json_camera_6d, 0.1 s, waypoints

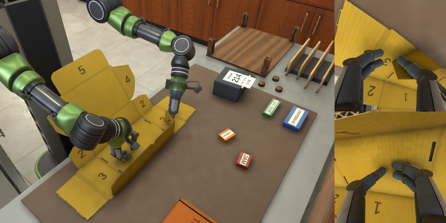R -128 131 887, 15 58 80, -58 71 -41, 11, tips 0 -17 145, 12 11 144, -12 11 144. L 21 5 986, -13 81 58, -10 57 -82, 27, tips 0 22 146, 12 -22 147, -12 -22 147. Base. Camera 733, 0 -73 -68
{"right": {"position": [-0.128, 0.131, 0.887], "rotation": [0.802, 0.406, -0.439, -0.580, 0.706, -0.406], "gripper": 0.011, "thumb": [0.000, -0.017, 0.145], "index": [0.012, 0.011, 0.144], "middle": [-0.012, 0.011, 0.144]}, "left": {"position": [0.021, 0.005, 0.986], "rotation": [0.987, 0.162, -0.009, -0.102, 0.569, -0.816], "gripper": 0.027, "thumb": [0.000, 0.022, 0.146], "index": [0.012, -0.022, 0.147], "middle": [-0.012, -0.022, 0.147]}, "base": [0.000, 0.000, 0.000]}

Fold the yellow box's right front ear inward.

{"right": {"position": [-0.128, 0.136, 0.894], "rotation": [0.797, 0.412, -0.443, -0.586, 0.705, -0.399], "gripper": 0.025, "thumb": [0.000, -0.017, 0.146], "index": [0.012, 0.025, 0.150], "middle": [-0.012, 0.025, 0.150]}, "left": {"position": [-0.017, 0.038, 0.952], "rotation": [0.982, 0.158, -0.099, -0.166, 0.497, -0.852], "gripper": 0.027, "thumb": [0.000, 0.022, 0.146], "index": [0.012, -0.022, 0.147], "middle": [-0.012, -0.022, 0.147]}, "base": [0.000, 0.001, 0.000]}
